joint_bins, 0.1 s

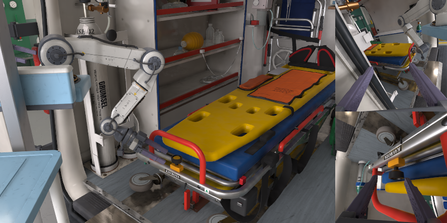R joints 72 95 129 22 -98 23, 298 -528 367, -11 -84 -53, 98 -18 7, 60. L joints 14 40 116 64 86 10, 626 44 714, -14 -96 -24, -96 19 -21, 80. Torso joints 954. Camera -720 -496 985, 92 -5 -39, -6 -100 -2

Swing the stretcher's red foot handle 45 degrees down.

128 106 140 137 147 140 192 128 128 128 128 128 128 255 128
